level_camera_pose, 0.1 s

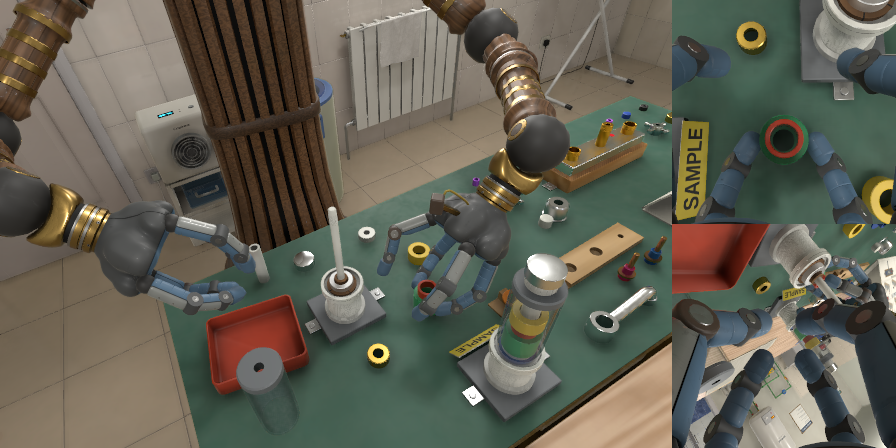R -188 434 384, 80 60 3, 60 -80 3, 35, tips 0 -28 179, 28 0 179, 1 27 179, -27 0 179. L 88 542 422, -60 74 -31, -79 -48 39, 90, tips 0 69 179, 70 0 179, 2 -41 179, -41 1 180. Base. Camera 601, -7 67 74, 100 10 0
R453609346580560503560420503035t500500500i500500500m500500500r500500500 L522636355440574469421452539090t500500500i500500500m500500500r500500500 B500500500

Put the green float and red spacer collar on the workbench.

R453609346580560503560420503036i500500499 L522637355441574469421453539075i499500500m497506498r505496498
